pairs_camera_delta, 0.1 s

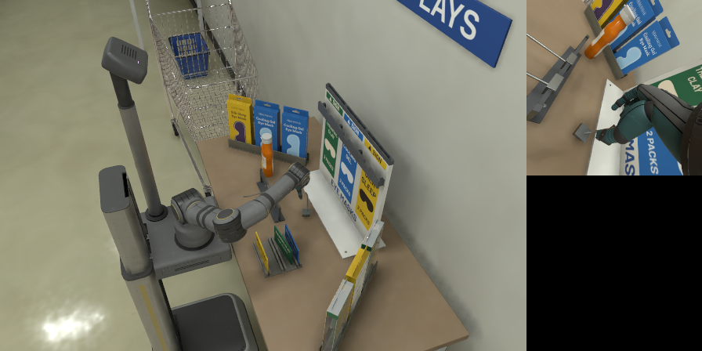R 145 61 1718, 16 73 66, 8 -68 73, 29, tips 13 11 105, 13 67 106, 6 37 62. Base. Camera 1344, -3 -73 -68

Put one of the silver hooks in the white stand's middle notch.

position x=-6 y=+33 z=+33 rotation rx=-0.6 ry=+7.2 rz=-8.5 grip=+1 thumb thumb_x=+0 thumb_y=+0 thumb_z=+0 index index_x=+0 index_y=+0 index_z=+0 middle middle_x=+0 middle_y=+0 middle_z=+0 | base forward=+0 left=+0 turn_left=+0.0
